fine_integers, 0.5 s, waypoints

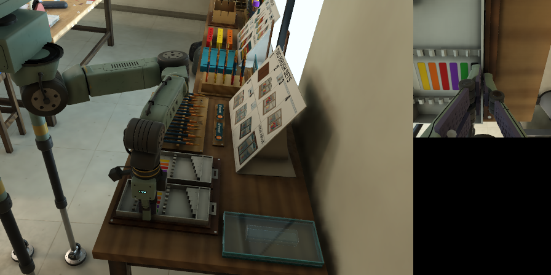R 542 -206 835, 1 -1 -100, 0 -100 1, 2. Base. Camera 661 -756 1517, 1 79 -61, 99 6 10
54190,-20616,83515,31324,-1,90,186,0,0,0

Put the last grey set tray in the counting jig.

54312,-20747,83217,31447,2,14,1186,3,4,1
